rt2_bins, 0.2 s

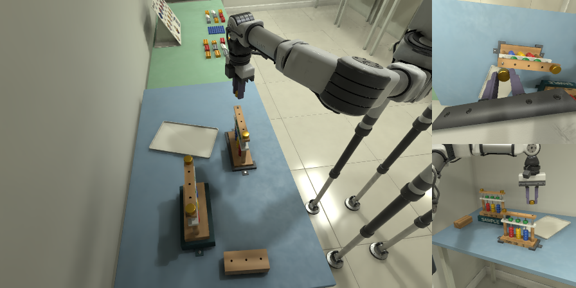R 682 -174 1032, 0 -1 -100, -31 95 -1, 24. Base. Camera 822 490 1521, -5 -66 -75, -99 12 -4

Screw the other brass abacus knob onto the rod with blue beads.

0 128 127 109 128 128 153 220 128 128 128
